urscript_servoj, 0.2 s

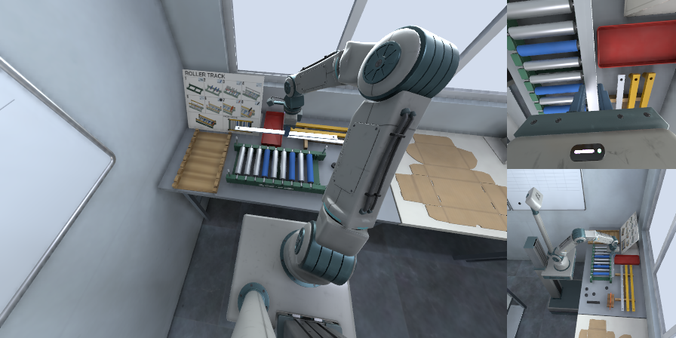R joints 14 34 32 102 -23 50 -62, 560 87 162, 0 -1 -100, 100 0 0, 21. Torso joints 556. Base. Camera -9 160 732, 52 7 -85, 14 -99 0
servoj([0.2404, 0.5925, 0.5540, 1.7880, -0.4002, 0.8749, -1.0769])
rq_move(206)
set_torso([0.556])
set_base([0.000, 0.000, 0.0000])

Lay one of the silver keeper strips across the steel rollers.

servoj([0.2094, 0.6085, 0.5466, 1.7965, -0.4095, 0.8521, -1.0441])
rq_move(255)
